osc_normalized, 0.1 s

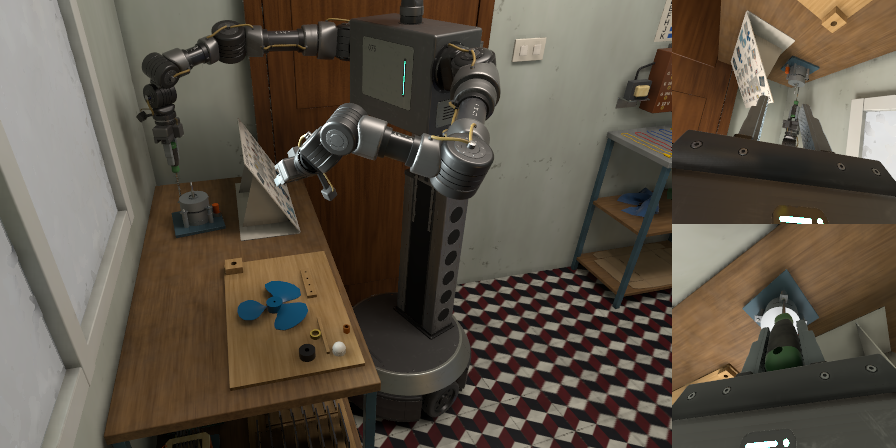R 652 -418 226, 0 0 -100, -63 -78 0, 33. L 530 114 326, 0 -78 -62, 100 0 0, 40. Base. Camera 1038 1063 842, -48 -71 -52, -82 57 -2

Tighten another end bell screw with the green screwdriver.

[0.003, 0.002, 0.000, 0.001, -0.001, -0.358, 0.64, 0.000, 0.000, 0.000, 0.000, 0.000, 0.000, 0.27, 0.000, 0.000, 0.000]
